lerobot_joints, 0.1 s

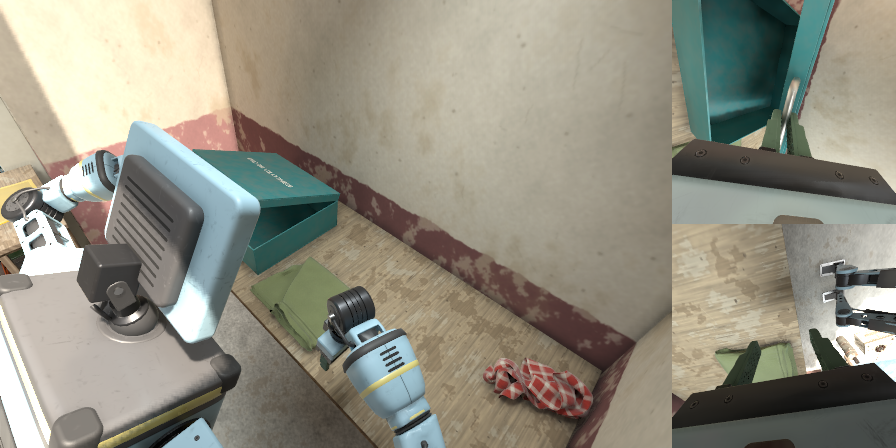R joints 114 50 -70 123 -83 97 -16, 423 -187 159, 1 14 -99, -100 2 -1, 69. L joints 80 93 -29 123 74 -59 125, 516 445 294, 82 -2 -57, 57 -2 82, 10. Torso joints 366. Base. Camera 113 -462 924, 54 51 -66, 70 -72 2
{"right_j1.pos": 114.4, "right_j2.pos": 50.5, "right_j3.pos": -70.5, "right_j4.pos": 123.2, "right_j5.pos": -82.6, "right_j6.pos": 96.6, "right_j7.pos": -15.7, "right_grip.pos": 62, "left_j1.pos": 80.4, "left_j2.pos": 93.4, "left_j3.pos": -29.5, "left_j4.pos": 123.0, "left_j5.pos": 74.1, "left_j6.pos": -59.1, "left_j7.pos": 125.4, "left_grip.pos": 9, "t1.pos": 366.3, "forward.pos": 0.0, "left.pos": 0.0, "turn_left.pos": 0.0}

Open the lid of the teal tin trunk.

{"right_j1.pos": 114.4, "right_j2.pos": 50.4, "right_j3.pos": -70.5, "right_j4.pos": 123.1, "right_j5.pos": -82.6, "right_j6.pos": 96.6, "right_j7.pos": -15.8, "right_grip.pos": 62, "left_j1.pos": 85.1, "left_j2.pos": 82.5, "left_j3.pos": -24.4, "left_j4.pos": 117.3, "left_j5.pos": 71.8, "left_j6.pos": -70.4, "left_j7.pos": 120.7, "left_grip.pos": 0, "t1.pos": 366.3, "forward.pos": 0.1, "left.pos": 0.1, "turn_left.pos": 0.0}
